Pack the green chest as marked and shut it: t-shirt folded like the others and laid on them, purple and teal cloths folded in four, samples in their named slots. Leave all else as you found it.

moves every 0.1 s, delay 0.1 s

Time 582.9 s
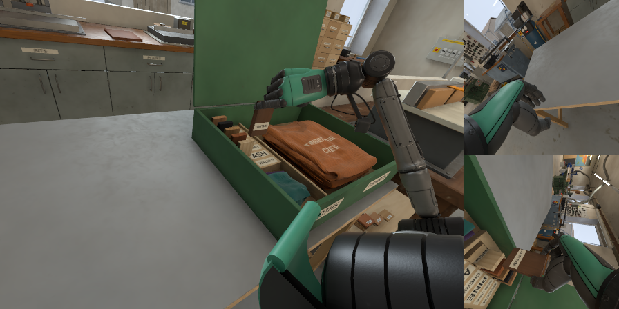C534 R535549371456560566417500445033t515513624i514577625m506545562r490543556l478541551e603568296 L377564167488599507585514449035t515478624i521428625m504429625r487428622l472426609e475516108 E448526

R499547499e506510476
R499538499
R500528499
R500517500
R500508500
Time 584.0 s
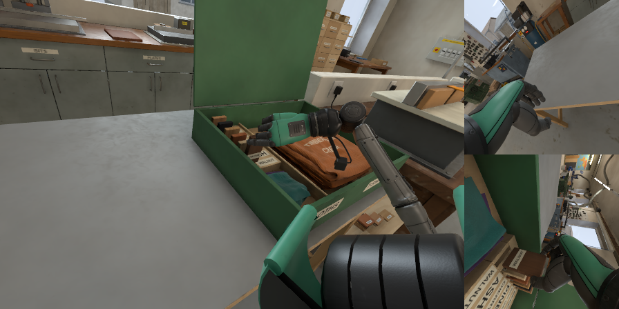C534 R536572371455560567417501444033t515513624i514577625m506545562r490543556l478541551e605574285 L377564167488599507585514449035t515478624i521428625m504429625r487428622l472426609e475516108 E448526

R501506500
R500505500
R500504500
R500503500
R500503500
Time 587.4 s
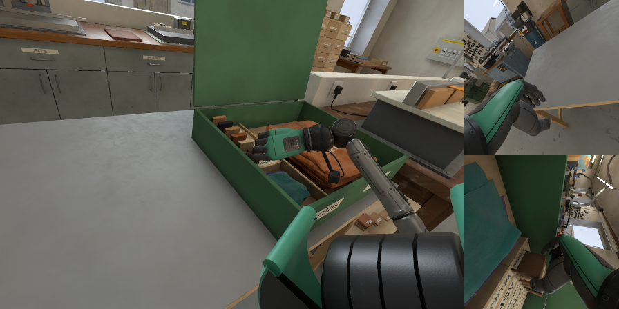C534 R537582371456560567417502444041t514508624i514583625m506544564r490542558l478540553e605576281 L377564167488599507585514449035t515478624i521428625m504429625r487428622l472426609e475516108 E448526

Rm500500506
Rt501501500m500500505r500499505l501499504
Rm500499504r500500502
hold
Rm500500501r500500501
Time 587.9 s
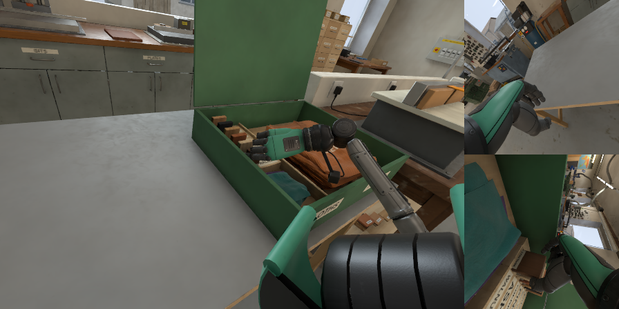C534 R537582371456560567417502444039t515509624i514584625m506543574r490540566l479539559e605576281 L377564167488599507585514449035t515478624i521428625m504429625r487428622l472426609e475516108 E448526

hold
R501495500
R501485500
R500472500499500499500
R500461500498501499500
R501455499495502498500
R503453498493504497500
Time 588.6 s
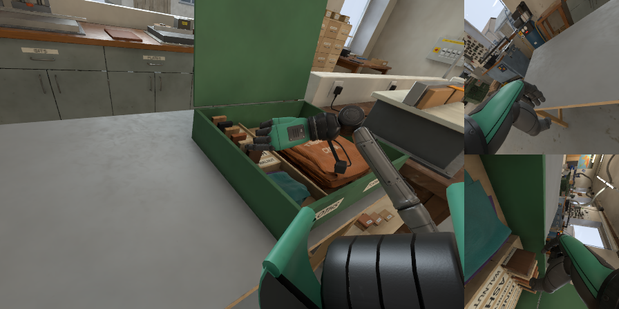C534 R537573371457561566417502445040t515509624i515584625m506544574r490540566l479539559e606572285 L377564167488599507585514449035t515478624i521428625m504429625r487428622l472426609e475516108 E448526

R506453496491506495500
R509454494490506495500e499477521
R510458494491505495500e497481520
R510466495493505496500e497484516
R507478496495503498500e498490510
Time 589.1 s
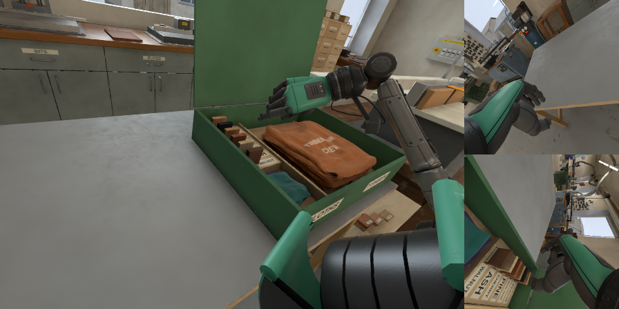C534 R540551369467573560412500452040t515509624i515584625m506544574r490540566l479539559e606561295 L377564167488599507585514449035t515478624i521428625m504429625r487428622l472426609e475516108 E448526

R503490498497502499500
hold
hold
hold
R501499500 L500499500
R501494499e506486494 L501494500e501498498
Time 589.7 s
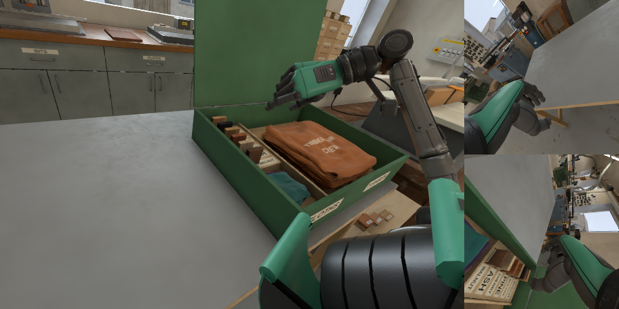C534 R542545367471577557411500455040t515509624i515584625m506544574r490540566l479539559e606558297 L377564167488599507585514449035t515478624i521428625m504429625r487428622l472426609e475516108 E448526

R502485499501500501500e513469488 L501485499501500501500e500490495
R502477498e516455485 L501476498e500480493
R502471498e514452488 L501471498e498474493
R501473499e511455493 L501473499e496475494
R500474501e508460495 L500474501e496475495
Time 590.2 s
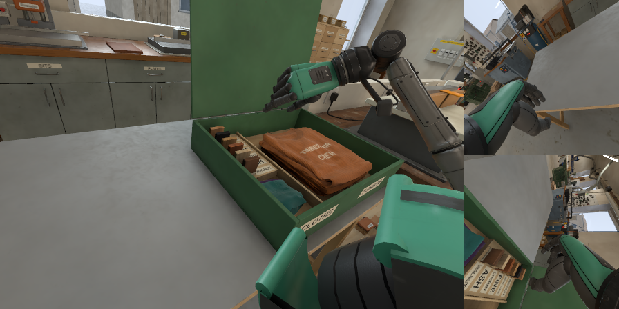C533 R539545370470576558411499454040t515509624i515584625m506544574r490540566l479539559e607552296 L374564168487599508585515450035t515478624i521428625m504429625r487428622l472426609e472519108 E448526

R499478501e507465495 L499479501e497475495
R499480501e507466496 L499480501e496475496
R499480500e506466496 L500480500e496475496
R499483500e507465495 L500483500e496474496
R499490501499500499500e506471495 L499491501499500499500e495478498
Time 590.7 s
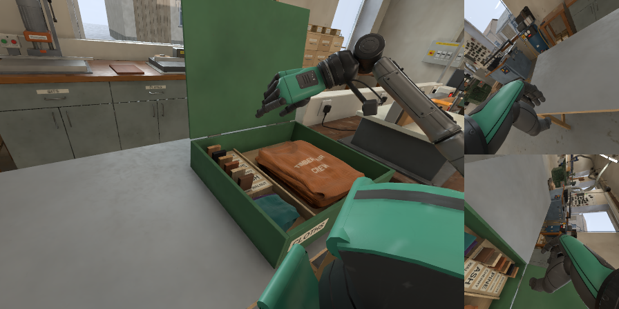C531 R533547374469576557411499454040t515509624i515584625m506544574r490540566l479539559e606548298 L369566172488599508585515450035t515478624i521428625m504429625r487428622l472426609e466520110 E448526

Re503483497
hold
hold
hold
hold
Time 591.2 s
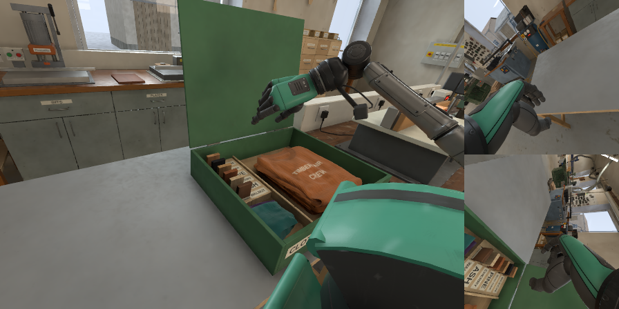C530 R530550376470577557411500454040t515509624i515584625m506544574r490540566l479539559e605545299 L367569174489599507586513450035t515478624i521428625m504429625r487428622l472426609e463520111 E448526

hold
B500495494
R500500500 B500487482
B500476467
B500467455
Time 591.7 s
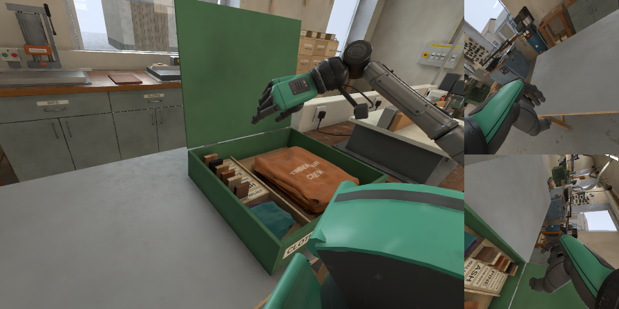C530 R531549376470577557411500453040t515509624i515584625m506544574r490540566l479539559e606545300 L368570174489599507586513450035t515478624i521428625m504429625r487428622l472426609e464520112 E448526

B499458444
B498451434
B498446427
B498443422
B497441420
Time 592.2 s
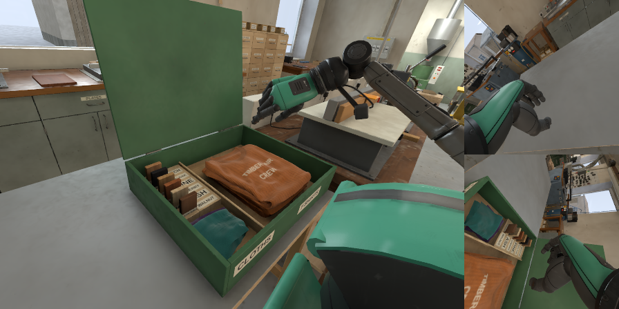C530 R531550376470577557411500454040t515509624i515584625m506544574r490540566l479539559e606545299 L367569174489599507586513450035t515478624i521428625m504429625r487428622l472426609e464520111 E448526

B497441420
B497443424
B498448429
B498454437
B499461446
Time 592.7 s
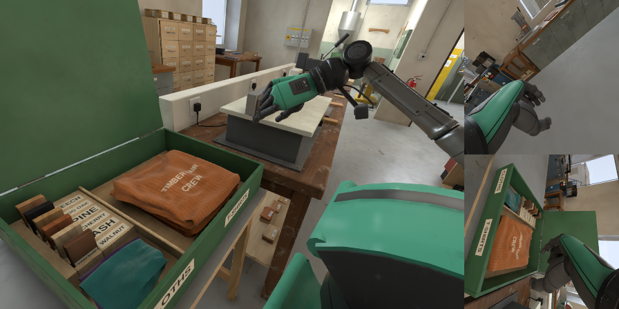C531 R531550376470577557411500454040t515509624i515584625m506544574r490540566l479539559e605545298 L367569173488599506586513450035t515478624i521428625m504429625r487428622l472426609e463520110 E448526

B500469458
B500479471
B500490485
hold
hold
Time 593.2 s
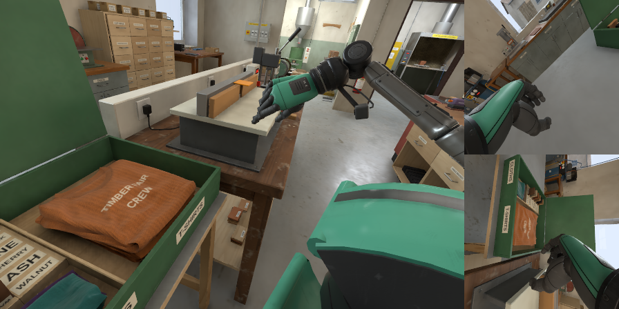C531 R530551376470577556411499454040t515509624i515584625m506544574r490540566l479539559e605545298 L367568173488599506586513450035t515478624i521428625m504429625r487428622l472426609e462520110 E448526

hold
hold
hold
hold
hold
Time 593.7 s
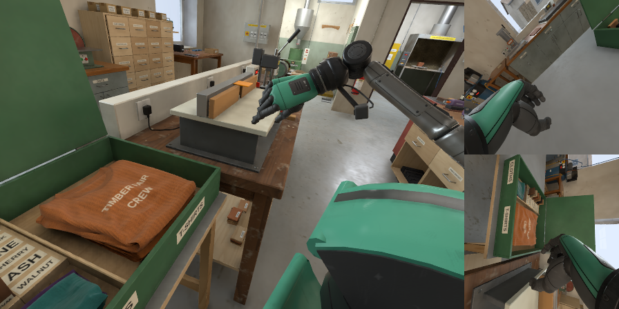C530 R531550376470577557411500454040t515509624i515584625m506544574r490540566l479539559e605545299 L367569173488599507586513450035t515478624i521428625m504429625r487428622l472426609e463520111 E448526

hold
E504498
E522492
E552482
E587470
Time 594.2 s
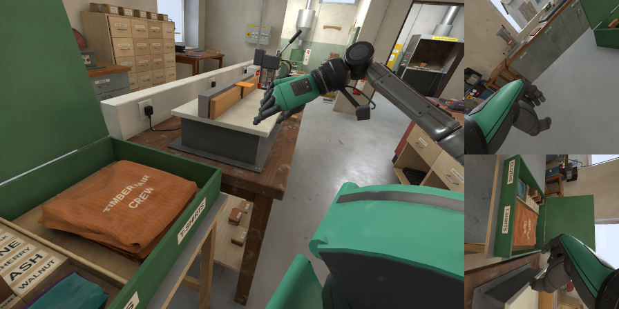C530 R533550376471577557411500455040t515509624i515584625m506544574r490540566l479539559e606545297 L367569176489599507585513449035t515478624i521428625m504429625r487428622l472426609e461520112 E449526

E618459
E636453
E639452
E625457
E597466
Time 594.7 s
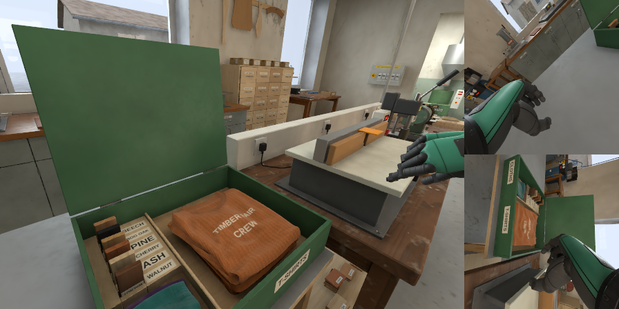C522 R607554338505577564400500508040t515509624i515584625m506544574r490540566l479539559e629549233 L361573254494599512546513412035t515478624i521428625m504429625r487428622l472426609e409524149 E480515

E559479
hold
hold
hold
hold
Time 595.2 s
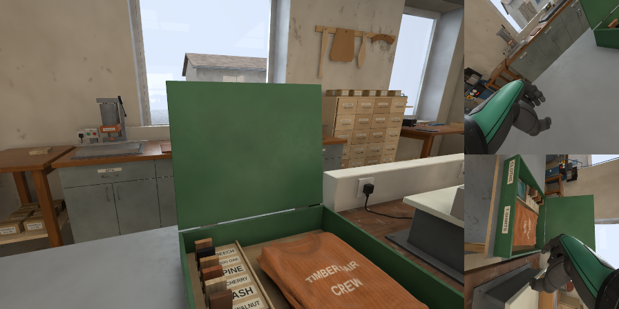C515 R638557298526577559408500540040t515509624i515584625m506544574r490540566l479539559e624552192 L378576299498599513515513402035t515478624i521428625m504429625r487428622l472426609e389527185 E500508

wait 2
E500503
E497522
E492552
E487585
E484606
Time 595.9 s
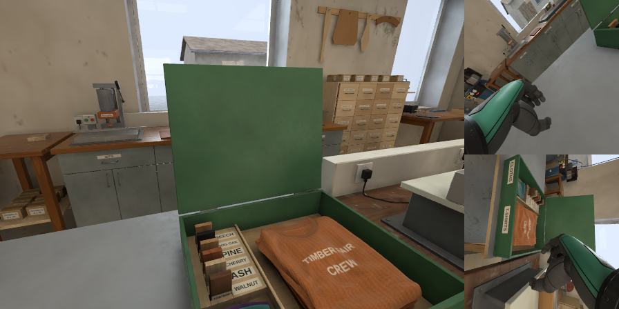C521 R637554299525577559408500539040t515509624i515584625m506544574r490540566l479539559e625549193 L377573297498599513516513402035t515478624i521428625m504429625r487428622l472426609e389524183 E499514

E484606
E487584
hold
hold
hold
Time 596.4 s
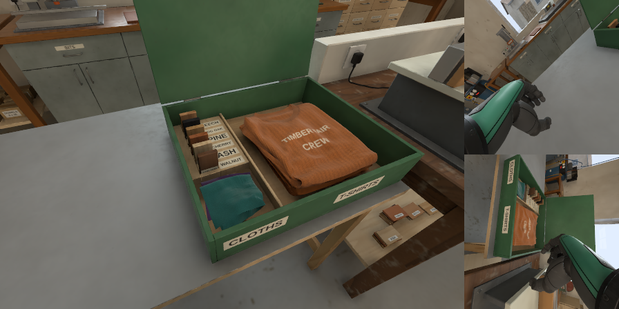C546 R632544309521577561406500533040t515509624i515584625m506544574r490540566l479539559e626539201 L373562291497599513522513403035t515478624i521428625m504429625r487428622l472426609e392514178 E495539

hold
hold
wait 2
L500497505501499498500t500505500i500495500m500494500r500494500l500494500
L501495510501499496500t500511500i500489500m500488500r500489500l500488500
L502492516502498494500t500512500i500488500m500488500r500488500l501490500
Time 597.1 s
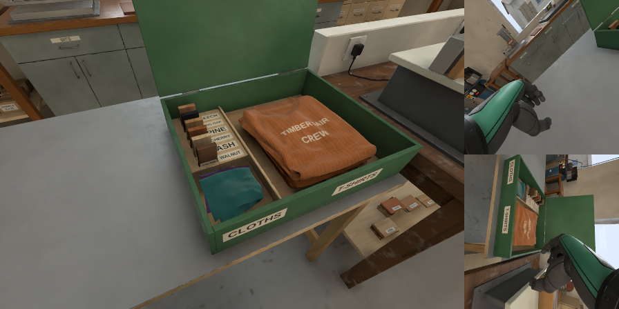C547 R632543309521577561406500533040t515509624i515584625m506544574r490540566l479539559e626538202 L373561292499599514523514404040t515481624i521426625m504426625r487425622l472423610e392513178 E495540

L502490521503497492500
L503487527504496489500i500497500l500497500
L504485531505496487500
L506483536506495486500
L506482540506495484500
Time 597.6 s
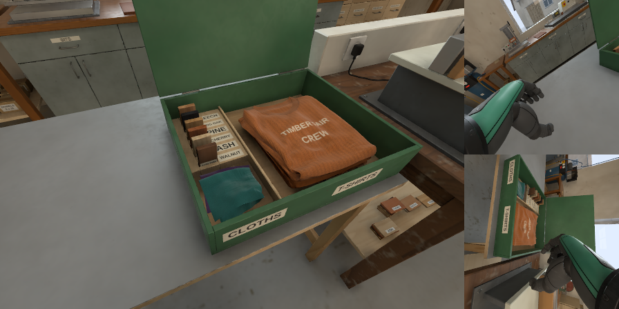C547 R632543309521577561406500533040t515509624i515584625m506544574r490540566l479539559e626538202 L375555304515597520530515406060t515491624i521416625m504416625r487415622l472413610e385516187 E495540

L508481543507494483500
L509481544507494482500
L511481543507494483500
L512482543507494482500
L513483543507493482500
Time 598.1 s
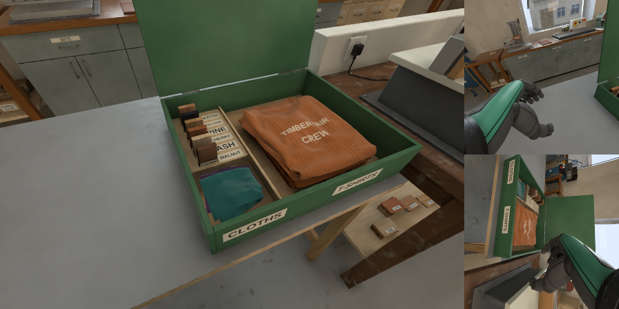C547 R632543309521577561406500533040t515509624i515584625m506544574r490540566l479539559e626538202 L380545326540586532543513411060t515491624i521416625m504416625r487415622l472413610e377524204 E495540

L514484543507493482500
L515485542507494483500
L516486541507494483500
L517487541507494483500
L518487541507494484500
